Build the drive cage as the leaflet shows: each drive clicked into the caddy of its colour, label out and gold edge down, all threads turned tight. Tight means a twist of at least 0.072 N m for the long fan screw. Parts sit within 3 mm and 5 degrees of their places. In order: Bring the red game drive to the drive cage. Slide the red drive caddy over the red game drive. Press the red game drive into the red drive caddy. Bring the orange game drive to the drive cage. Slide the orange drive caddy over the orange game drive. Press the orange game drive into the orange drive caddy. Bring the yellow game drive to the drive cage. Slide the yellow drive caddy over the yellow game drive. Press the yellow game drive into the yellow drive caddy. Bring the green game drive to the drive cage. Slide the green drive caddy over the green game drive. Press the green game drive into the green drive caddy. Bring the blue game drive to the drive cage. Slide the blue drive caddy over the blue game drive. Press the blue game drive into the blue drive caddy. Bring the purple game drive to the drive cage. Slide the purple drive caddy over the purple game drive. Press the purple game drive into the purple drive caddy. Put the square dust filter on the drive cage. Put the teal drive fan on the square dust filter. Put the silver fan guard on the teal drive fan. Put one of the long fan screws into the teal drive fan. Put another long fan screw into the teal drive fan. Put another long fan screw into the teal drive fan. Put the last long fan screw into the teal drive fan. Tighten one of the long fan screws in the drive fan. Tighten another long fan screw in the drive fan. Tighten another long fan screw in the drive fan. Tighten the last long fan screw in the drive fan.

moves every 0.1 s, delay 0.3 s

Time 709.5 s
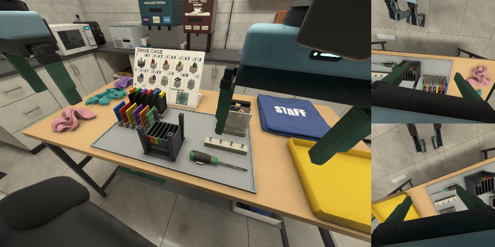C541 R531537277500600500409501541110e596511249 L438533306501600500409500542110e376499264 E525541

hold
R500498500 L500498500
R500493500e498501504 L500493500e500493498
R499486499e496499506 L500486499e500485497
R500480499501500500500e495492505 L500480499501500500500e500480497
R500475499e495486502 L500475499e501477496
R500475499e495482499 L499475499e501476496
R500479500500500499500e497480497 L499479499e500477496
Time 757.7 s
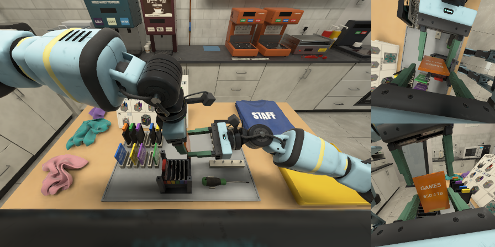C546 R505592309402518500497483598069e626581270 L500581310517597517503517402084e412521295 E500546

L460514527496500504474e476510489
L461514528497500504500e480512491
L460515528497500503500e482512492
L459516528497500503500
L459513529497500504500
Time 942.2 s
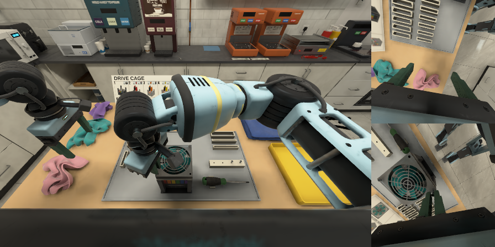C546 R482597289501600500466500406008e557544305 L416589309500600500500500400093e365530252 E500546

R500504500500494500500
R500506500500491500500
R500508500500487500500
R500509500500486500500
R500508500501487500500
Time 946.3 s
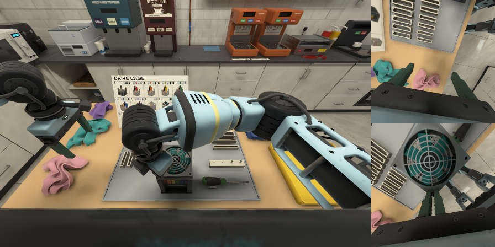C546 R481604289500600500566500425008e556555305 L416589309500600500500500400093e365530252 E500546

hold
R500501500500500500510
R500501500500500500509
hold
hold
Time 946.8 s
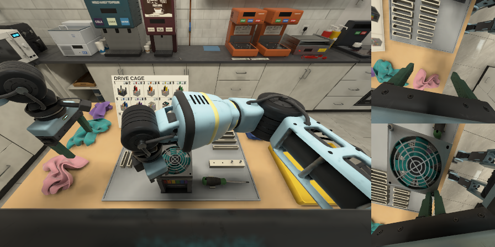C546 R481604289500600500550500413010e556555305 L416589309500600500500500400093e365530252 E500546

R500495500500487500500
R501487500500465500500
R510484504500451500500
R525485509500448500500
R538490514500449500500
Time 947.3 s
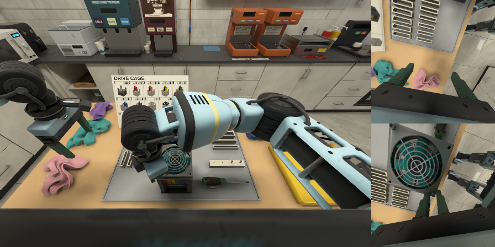C546 R481603289500600500563500422017e557553305 L416589309500600500500500400093e365530252 E500546

R547496517500450500500
R551501519500452499500
R549502518500454499500
R547502517500456500500
R547502517500457500500
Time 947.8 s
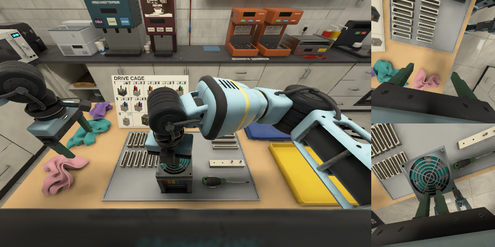C546 R500597296500600500600500508017e579551305 L416589309500600500500500400093e365530252 E500546

R546501517500457500500
R545502517501457500500
R543504516501458499500e538498480
R542506515500458499500e534498480
R539511515500457500500e531502480
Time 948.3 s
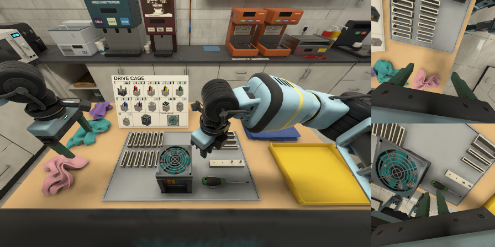C546 R526598305499600500561501579017e605552297 L416589309500600500500500400093e365530252 E500546

R534520513500456500500
R530526512501454499500
R524536510501452499500
R519545507501451500500
R514545505501450500500
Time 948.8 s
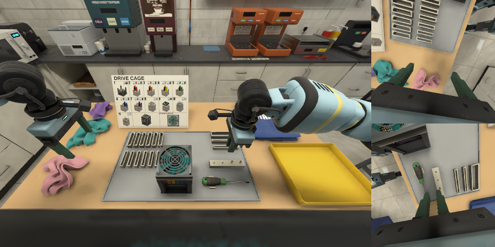C546 R549607314500600500474500597017e620554286 L416589309500600500500500400093e365530252 E500546

R511540505501449500500e503509495
R507530503500447499500
R504519502500446499500
R502510501501462500500
R501504500501484500500
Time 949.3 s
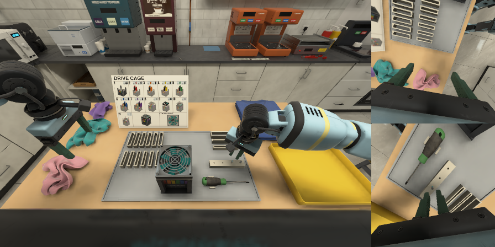C546 R556628316500600500410500543017e624561282 L416589309500600500500500400093e365530252 E500546

hold
hold
hold
hold
hold
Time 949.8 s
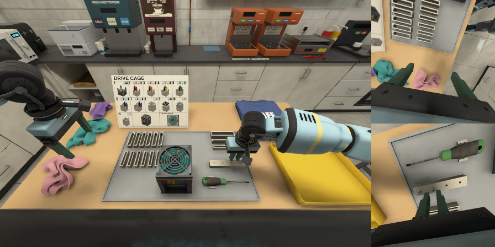C546 R557632316500600500400500499017e624562282 L416589309500600500500500400093e365530252 E500546

R500506500
R499512500
R499514500499501501500
R500511500
R500507500500500500500
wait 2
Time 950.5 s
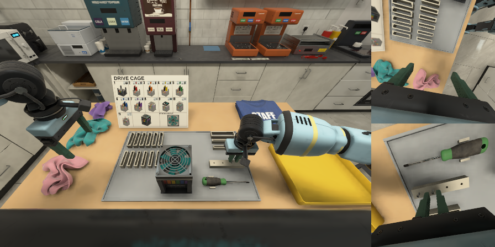C546 R557636316500600499400500500017e623564282 L416589309500600500500500400093e365530252 E500546

R500499500500500500483
hold
hold
hold
hold
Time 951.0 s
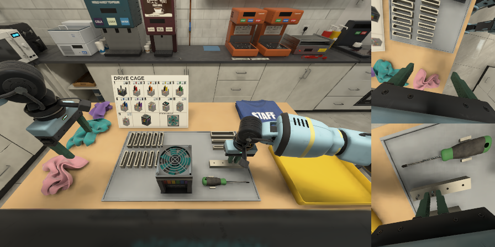C546 R556637316500600500400500500008e623564282 L416589309500600500500500400093e365530252 E500546

hold
R500492500500495500500
R500480500500489500500
R500464500500487500500
R500451499500487500500
R500442499500488500500e504471500
R499440499500488499500e501469502
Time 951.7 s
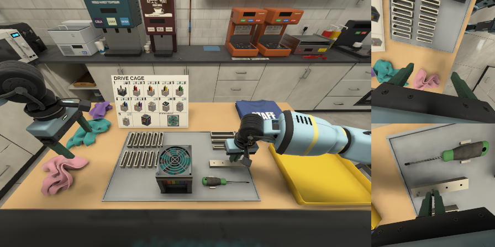C546 R556628317500600500401499486008e624560282 L416589309500600500500500400093e365530252 E500546

R493444500500487499500
R486453499499487500500
R475464499499488500500
R463474500500488500500
R451485500500487499500
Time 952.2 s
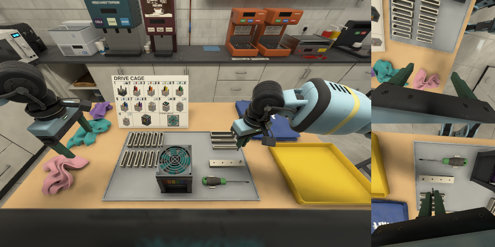C546 R554600317500600500406500465008e623546284 L416589309500600500500500400093e365530252 E500546

R443494499500487500500e455492529
R439499499500487500500
R439500499500488500500
R438500499500488501500
R438499499501488501500
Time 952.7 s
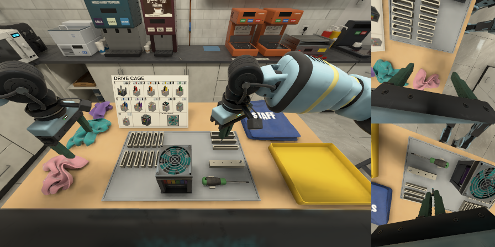C546 R530590316500600500417500444008e601541299 L416589309500600500500500400093e365530252 E500546

R439500499501487500500
R441500499501487500500
R449501500500488501500
R461503500500488501500
R478507500501487501500
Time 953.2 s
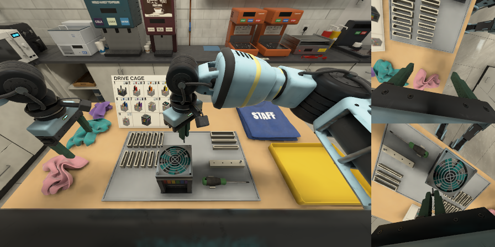C546 R496590315501600499434500425008e568541306 L416589309500600500500500400093e365530252 E500546

R492508501501488501500
R499505501500493500500
R501502500500498500500
R500501500
hold
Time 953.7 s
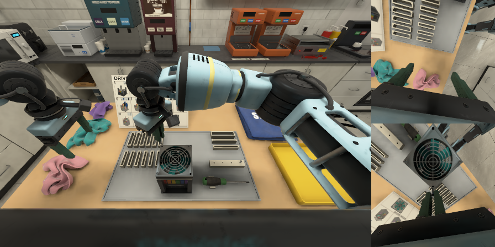C546 R481593315500600500452500412008e557542305 L416589309500600500500500400093e365530252 E500546

hold
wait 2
R500504499
R501509499
R501510499
R500507500
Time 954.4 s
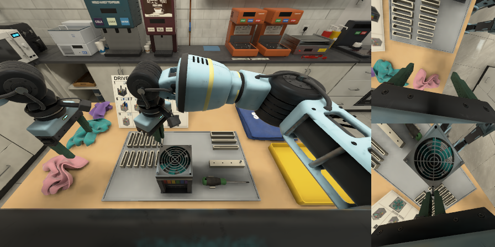C546 R481594315500600500452500412008e557543305 L416589309500600500500500400093e365530252 E500546

R500504500
hold
hold
hold
R500502500500497500500
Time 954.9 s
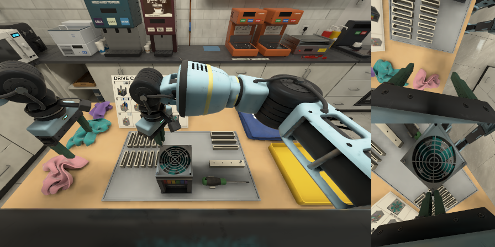C546 R481597315500600500453500412008e558545305 L416589309500600500500500400093e365530252 E500546

R500505500500493500500
R500509500500488500500
R500511501500486500500
R500510501500488500500
R500508500500491500500
R500507500
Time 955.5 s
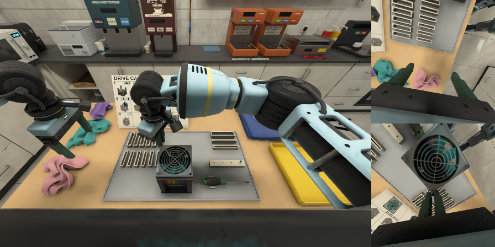C546 R481600315500600500465500406008e558547306 L416589309500600500500500400093e365530252 E500546

R500506500
R500504500
hold
hold
R500502500500523500500
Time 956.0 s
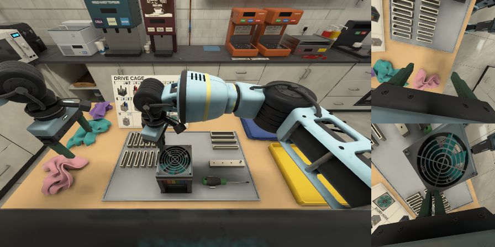C546 R481604315500600500475500403008e558548306 L416589309500600500500500400093e365530252 E500546

R500502500500547500500
R500502500500555500500
R500502500500556500500
R500502500499557500500
R500502501499557500500
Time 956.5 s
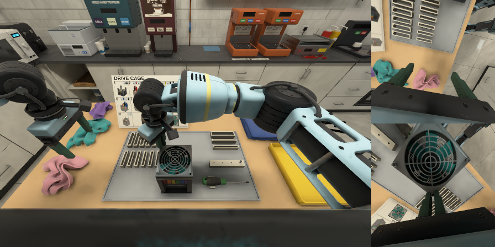C546 R481604315500600500428500431008e558548306 L416589309500600500500500400093e365530252 E500546

R500502501500556500500
R500502501500557500500
R500502501500557500500
R500502500500557500500
R500502500500556500500
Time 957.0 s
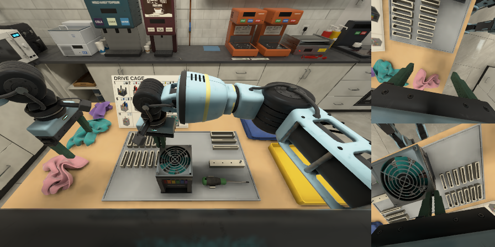C546 R481604315500600500405500530008e557549306 L416589309500600500500500400093e365530252 E500546

R500502500500556500500
R500502500500557501500
R500502500500557501500
R501502500500556500500
R501502500499556500500
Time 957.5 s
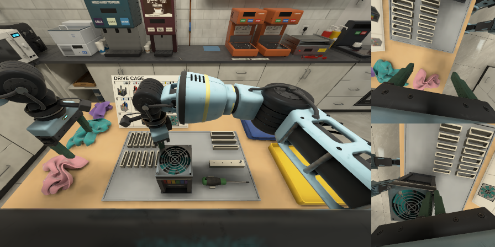C546 R481604315500600500481500598008e558550306 L416589309500600500500500400093e365530252 E500546

R500502500499557500500
R500502500499557500500
R500502500500556500500
R500502500500557500500
R500502500499557500500
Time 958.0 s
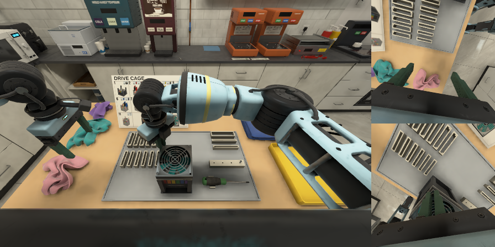C546 R481604315500600500576500564008e558551305 L416589309500600500500500400093e365530252 E500546

R500502500499556500500
R500502500500556500500
R500502500500557500500
R500502500500557500500
R500502500500557500500
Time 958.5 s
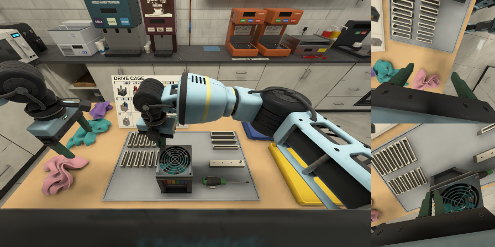C546 R481604315500600500593500464008e557552305 L416589309500600500500500400093e365530252 E500546

R500502500499556501500
R500502500499539501500
R500502500500517500500
hold
hold
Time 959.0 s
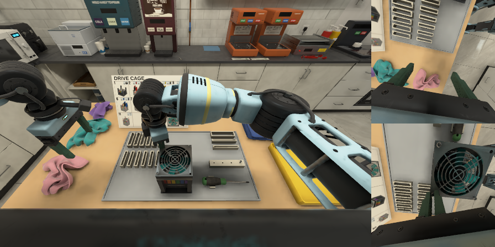C546 R481604315500600500524500403008e558553305 L416589309500600500500500400093e365530252 E500546

R500502500500500500510
R500502500500500500509
hold
hold
R500499500500499500500
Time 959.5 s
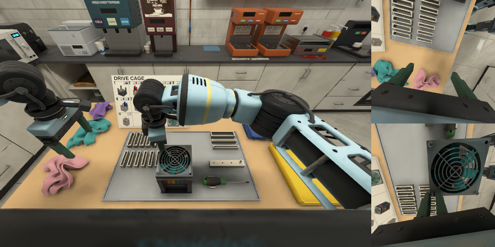C546 R481604315500600500521500402017e558554305 L416589309500600500500500400093e365530252 E500546

R500494500500484500500
R501487500500462500500
R512484500500450500500
R529487500500447500500
R543492501500446500500
R552497501500446500500
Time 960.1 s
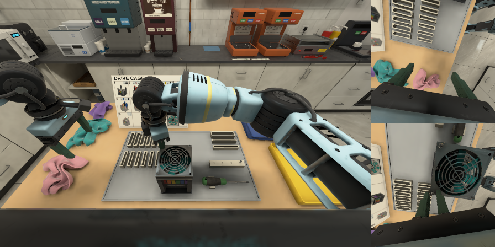C546 R482601315500600500556500417017e560550306 L416589309500600500501500400093e365530252 E500546

R555500501500448499500
R556501501500449499500
R555502501500449500500
R554502501500450500500e551499483
R553502501500452499500e548498480
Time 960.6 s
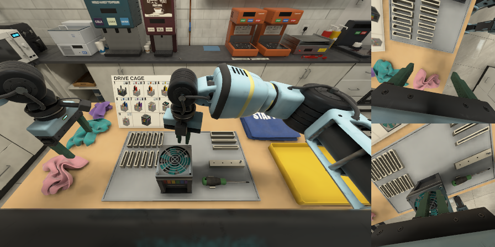C546 R511598316500600500599500513017e587550304 L416589309500600500501500400093e365530252 E500546

R552503501500453499500e545499477
R549505501500453500500
R545508501500454500500
R542511501501455499500
R537518501501454499500
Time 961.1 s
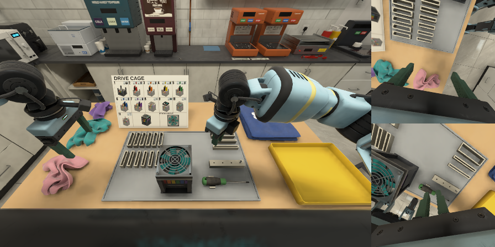C546 R538599316500600500557500582017e613550292 L416589309500600500500500400093e365530252 E500546

R533526500500452499500
R528534501500451499500e517509482
R522540502500450500500e512510486
R517542501500449500500e508513489
R513539500501448500500e505512492
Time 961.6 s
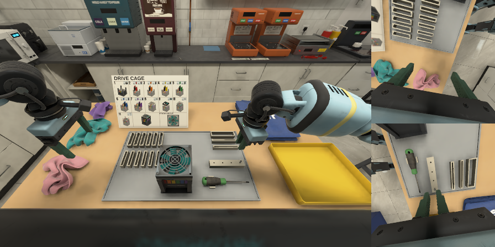C546 R559609317500600500472500596017e627554280 L416589309500600500500500400093e365530252 E500546

R509532501501447500500e502508496
R506522500501446499500e500504499
R503512500501456499500
R501505500500478500500
hold
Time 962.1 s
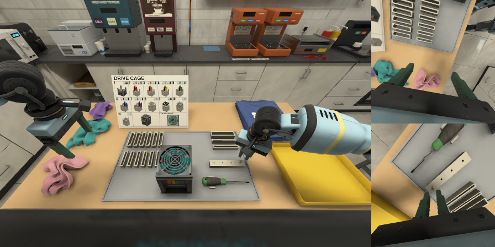C546 R566630317500600500404500529017e630559276 L416589309500600500500500400093e365530252 E500546

hold
hold
hold
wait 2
R500506500
R499512500
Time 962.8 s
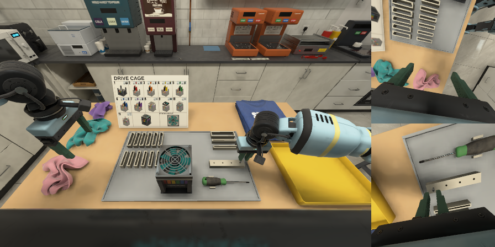C546 R567632317500600500400500499017e630559276 L416589309500600500501500400093e365530252 E500546

R499514500
R499512500
R500507500
hold
hold
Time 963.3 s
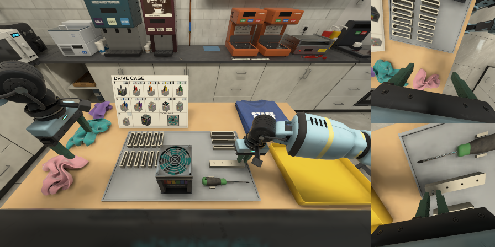C546 R566637317500600500400500499017e629562276 L416589309500600500500500400093e365530252 E500546

R500500500501500500483
hold
hold
hold
hold
hold
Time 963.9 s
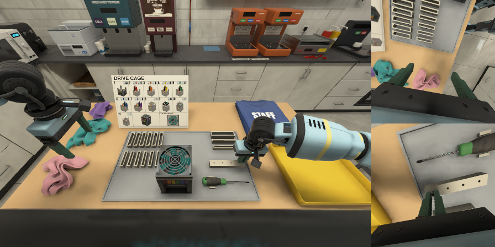C546 R567637317500600501400500499008e629562276 L416589309500600500500500400093e365530252 E500546

R500491500500493500500
R500480500500486499500
R500463500500484499500
R500448500499484500500
R499440499499484500500
R498439498499484500500e502473500
R493445496500484500500e498474503
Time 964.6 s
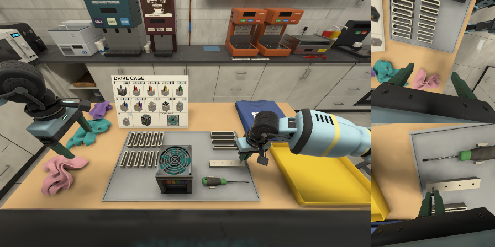C546 R566625317500600501402500480008e631555275 L416589309500600500500500400093e365530252 E500546

R485453493500484500500
R474465488499485499500
R464476483499485499500
R453488478500484500500
R446496475500484500500
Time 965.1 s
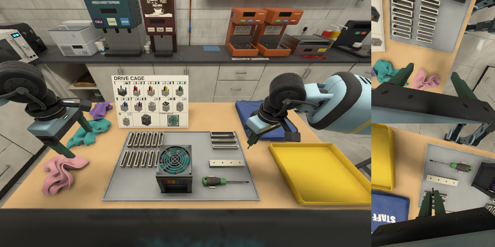C546 R562596315500600500413500451008e628544279 L416589309500600500500500400093e365530252 E500546

R443499474499484500500e458494532
R442500474499485501500e453493531
R443500474500485501500
R445500474500484500500
R453500478500484500500
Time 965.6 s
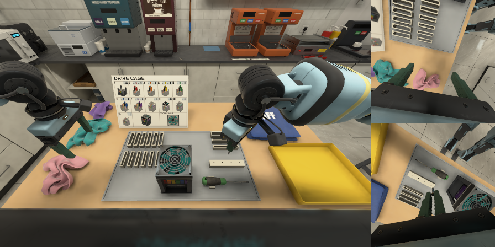C546 R534591302501600500432500427008e607540295 L416589309500600500500500400093e365530252 E500546

R464503482500485501500
R479507490500485501500
R492509497500485500500
R498506500500491500500
hold
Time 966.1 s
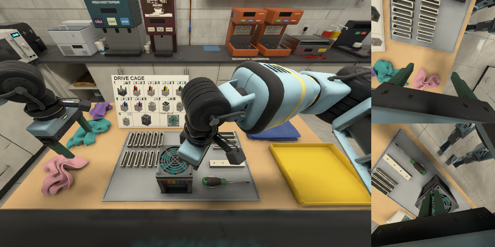C546 R509591289500600500456500410008e584540304 L416589309500600500500500400093e365530252 E500546

hold
hold
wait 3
R499504499
R499508498
R499509499
